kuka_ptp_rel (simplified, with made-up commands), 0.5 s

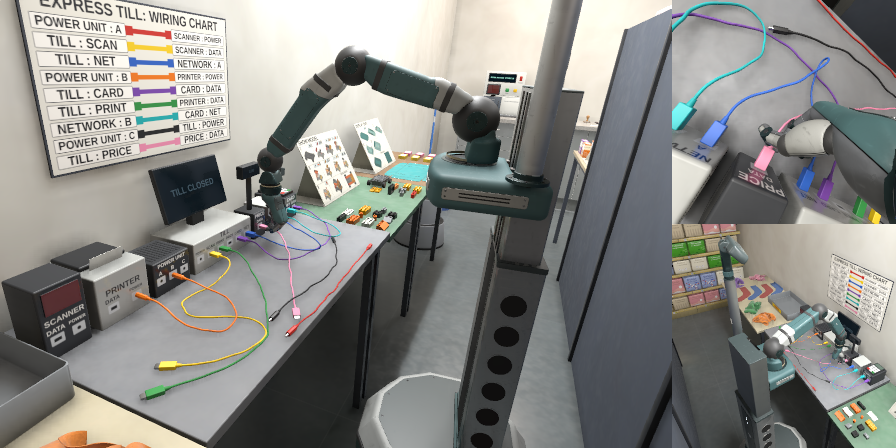R joints -2 65 80 35 -160, 641 -5 841, 57 -19 -80, -76 25 -60, 0, tips 54 53 113, 21 48 121, 5 37 70. Torso joints 752. Base. Camera 107 1126 1343, 24 -90 -36, -96 -28 5

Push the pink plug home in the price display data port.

PTP_REL {A1 0.21, A2 0.90, A3 -2.05, A4 1.21, A5 -0.21}
SET_index({index_x -0.1, index_y -10.0, index_z -6.5})
SET_base({forward -0.3, left 0.0, turn_left 0.05})
